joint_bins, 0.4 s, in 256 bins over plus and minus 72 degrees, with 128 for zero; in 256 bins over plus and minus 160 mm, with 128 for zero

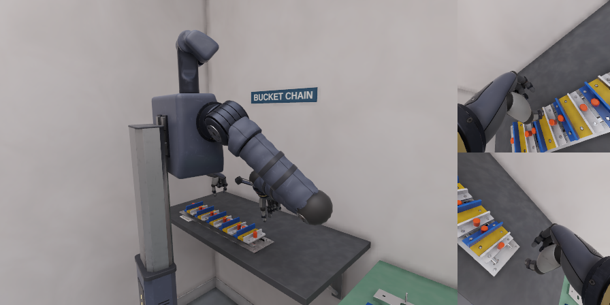R joints 31 42 -80 130 5 -73 62, 349 -65 149, 0 0 -100, 90 43 1, 17, tips 15 24 124, 15 70 126, 6 43 74, -10 40 66, -22 39 59. L joints -19 71 -33 140 -4 -67 85, 317 290 163, 3 0 -100, -98 -19 -3, 29, tips 15 -17 124, 15 -77 125, 6 -44 74, -10 -40 66, -22 -39 60. Torso joints 914. Base. Camera -323 -890 617, 50 85 -18, 86 -51 -2

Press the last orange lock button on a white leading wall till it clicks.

done
